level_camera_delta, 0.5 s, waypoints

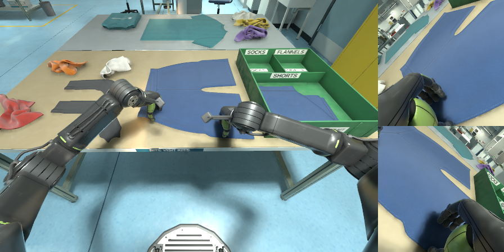R 136 482 393, 0 100 6, 0 -6 100, 45, tips 15 16 125, 21 77 125, 4 77 125, -12 77 122, -28 80 109. L -140 484 478, 1 100 6, -30 6 -95, 45, tips 15 -17 125, 21 -77 125, 4 -76 125, -12 -77 122, -28 -80 109. Base. Head 0 50. Camera 1313, 0 77 64, 100 0 0

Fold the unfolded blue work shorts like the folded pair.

R500517499500500500501t500500499i500500500m500500500r500500500l500499500 L501516499t500500500i500500499m500500500r500500500l500501500 B500500500
